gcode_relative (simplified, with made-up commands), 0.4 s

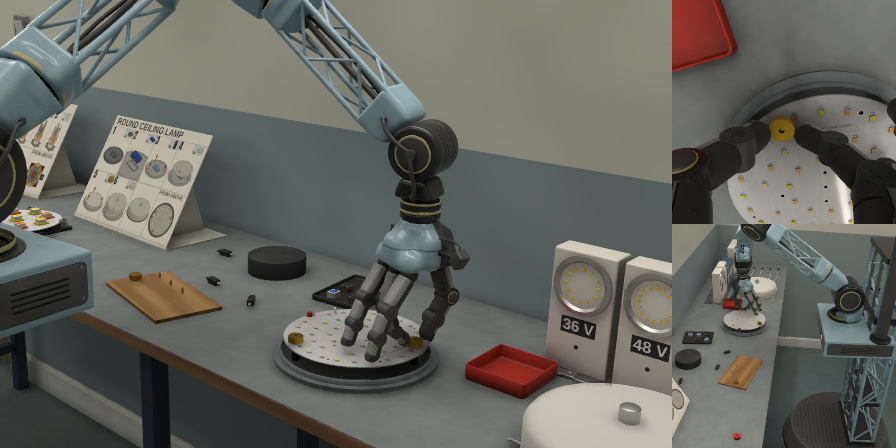R 563 -372 66, 0 0 -100, -93 37 0, 20, tips 0 -24 176, 30 95 176, 0 20 178, -30 98 175. Camera -480 -1001 570, 77 58 -27, 61 -80 2

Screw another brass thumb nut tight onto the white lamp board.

G91 G1 X0.9 Y-1.2 Z0.9 A-0.2 B-0.2 C39.6 S29.6
M100 (thumb) 0.0 -3.0 -0.3
M100 (index) 0.0 22.2 -13.0
M100 (middle) 0.0 4.3 0.0
M100 (ring) 0.0 17.7 -11.0
